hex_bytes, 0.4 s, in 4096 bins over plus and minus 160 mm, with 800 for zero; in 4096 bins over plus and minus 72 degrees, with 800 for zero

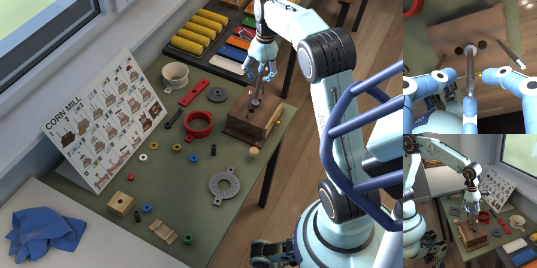R 197 949 1013, 0 100 0, 97 0 24, 34, tips 0 -26 146, 21 12 146, -21 12 146. Base. Camera 1190, 0 78 62, 100 0 0

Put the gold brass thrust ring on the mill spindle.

7E6662601800800800B04800800800800800800800800800800800800
